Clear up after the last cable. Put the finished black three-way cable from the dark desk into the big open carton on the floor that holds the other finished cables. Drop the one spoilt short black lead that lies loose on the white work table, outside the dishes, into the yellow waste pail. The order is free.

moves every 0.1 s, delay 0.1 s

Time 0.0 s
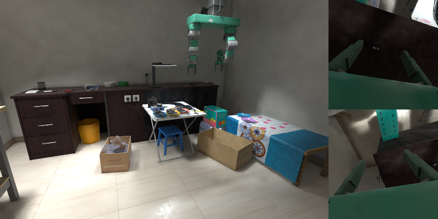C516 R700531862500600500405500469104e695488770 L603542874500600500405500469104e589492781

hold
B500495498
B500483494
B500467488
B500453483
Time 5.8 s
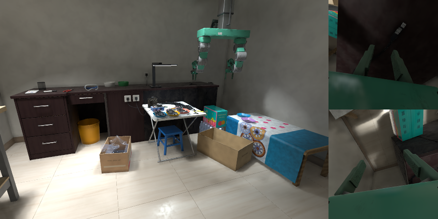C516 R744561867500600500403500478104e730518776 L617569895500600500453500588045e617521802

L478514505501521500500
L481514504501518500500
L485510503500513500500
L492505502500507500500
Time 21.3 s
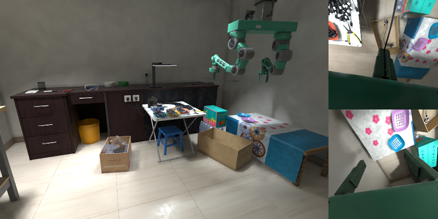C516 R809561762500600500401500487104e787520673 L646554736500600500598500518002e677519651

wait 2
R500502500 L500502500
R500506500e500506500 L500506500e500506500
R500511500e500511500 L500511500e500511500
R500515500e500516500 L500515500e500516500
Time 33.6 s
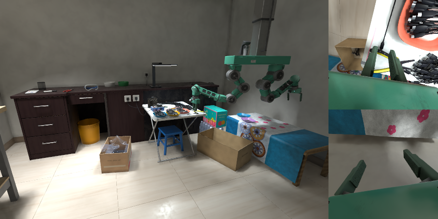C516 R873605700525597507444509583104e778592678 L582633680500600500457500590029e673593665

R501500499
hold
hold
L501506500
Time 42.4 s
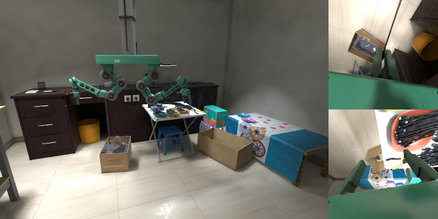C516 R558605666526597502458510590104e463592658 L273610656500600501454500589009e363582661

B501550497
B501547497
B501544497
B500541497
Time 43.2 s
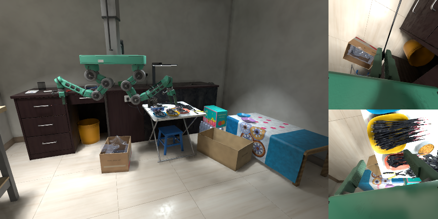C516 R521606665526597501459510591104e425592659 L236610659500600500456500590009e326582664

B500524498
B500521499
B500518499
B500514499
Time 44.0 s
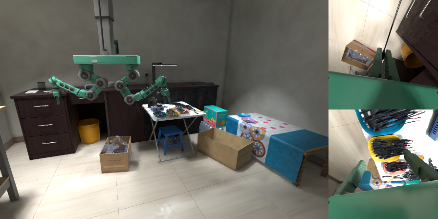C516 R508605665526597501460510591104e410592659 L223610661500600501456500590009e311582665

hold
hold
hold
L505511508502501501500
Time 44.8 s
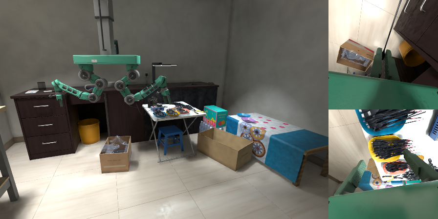C516 R508605664526597501460510591104e410592659 L228619667498600508459492591009e316588665

L523548531510504504500
L524548531510504504500
L524548531510504504500
L524548531511504504500
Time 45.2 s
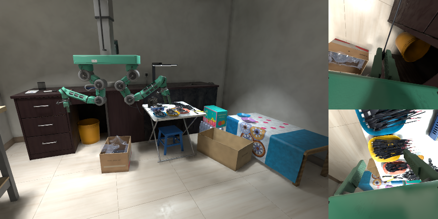C516 R508605664526597501460510591104e410592659 L237638679494598520465479591009e331596664

L523549532511504504500
L523547532511504504500
L523547532510504504500
L523547532510504504500
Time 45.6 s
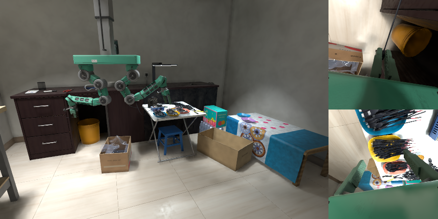C516 R508605664526597501460510591104e410592659 L246656691491594534471465589009e344594661

L523547533510504504500
L520546536511504505500
L518544539511505506500
L513540544510506508500
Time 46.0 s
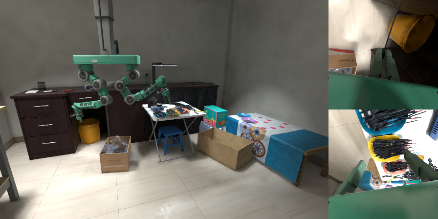C516 R508605664526597501460510591104e410592659 L254675704488588547479452585009e350593654

L509537549509506509500
L503532553508507511500
L497526556507507512500
L492520559506508513500
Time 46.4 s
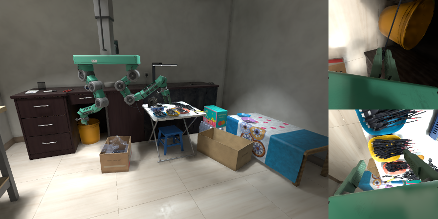C516 R508605664526597501460510591104e410592659 L257688723482580557493441581009e343596641

L488515561505508513500
L484509562504508514500
L481505563504508515500
L479503562503507515500
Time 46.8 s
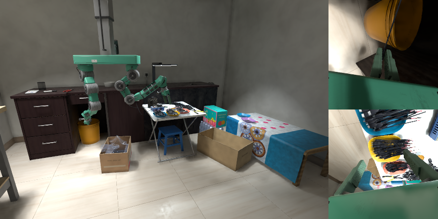C516 R508605664526597501460510591104e410592659 L252694745474572564513437577009e325604640

L479502561503507514500
L479501561502507514500
L479501560502508515500
L478501559502508515500
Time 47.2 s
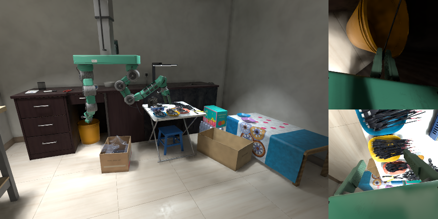C516 R508605664526597501460510591104e410592659 L245695769467564569533439572009e311610652

L479501557502507514500
L483500548501506512500
L488500535501504509500
L494501518500502505500
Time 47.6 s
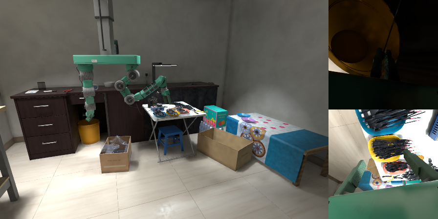C516 R508605665526597501460510591104e410592659 L237695790463556574550445567009e300612669

L498501505500501502500
hold
hold
hold
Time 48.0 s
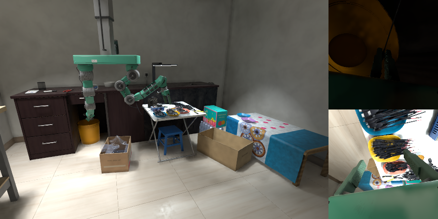C516 R508605664526597501460510591104e410592659 L236696792463555575553446566009e298612674

L500500501500500500533
L500501501
L500502500
hold
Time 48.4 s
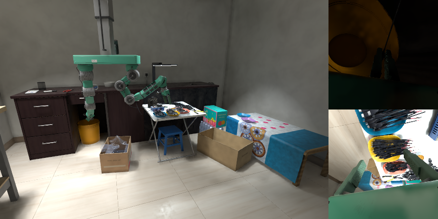C516 R508605664526597501460510591104e410592659 L236696793463555575553446566009e298612674

hold
hold
hold
hold
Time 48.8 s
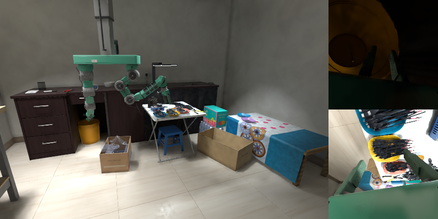C516 R508605664526597501460510591104e410592659 L236696793463555575553446566038e298612674

hold
hold
L505499487500498497500
L510499472500497494500
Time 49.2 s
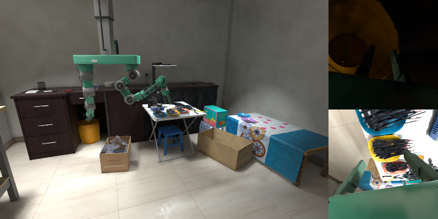C516 R508605664526597501460510591104e410592659 L236696793463555575553446566042e298612674

L516499454499495491500
L519499445498495489500
L521498441498494488500
L521498442499494488500
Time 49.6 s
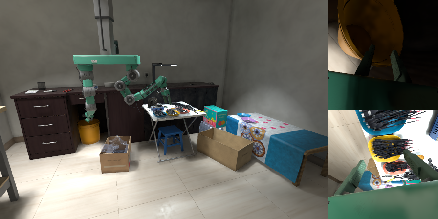C516 R508605664526597501460510591104e410592659 L242695775465561571541442570042e305612661

L521497443499494488500
L521497442499494488500
L520497442499494488500
L520498443498494489500
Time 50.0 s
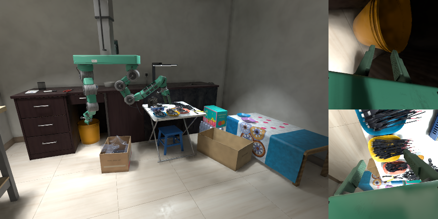C516 R508605664526597501460510591104e410592659 L250694752470567568525437574042e317608644

L517498453499495491500
L513499466499496493500
L506499483
L502500494500499498500
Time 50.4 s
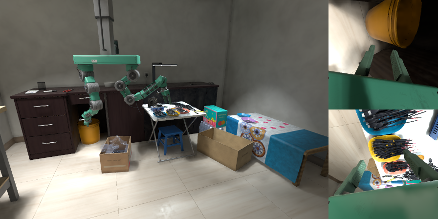C516 R508605664526597501460510591104e410592659 L256693735474572565513436576042e330602636

hold
hold
hold
hold
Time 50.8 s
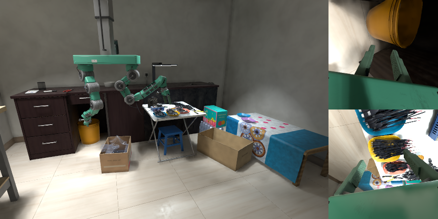C516 R508605664526597501460510591104e410592659 L256693735474572565512436576042e332601636

L500500500
hold
hold
hold
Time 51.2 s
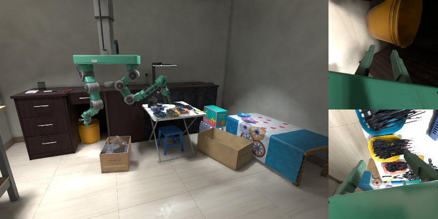C516 R508605664526597501460510591104e410592659 L256693735474572565512436576042e332601636

hold
hold
hold
hold
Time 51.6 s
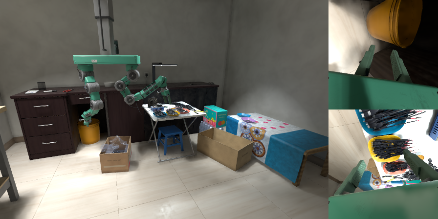C516 R508605664526597501460510591104e410592659 L256693735474572565512436576042e332601636

done
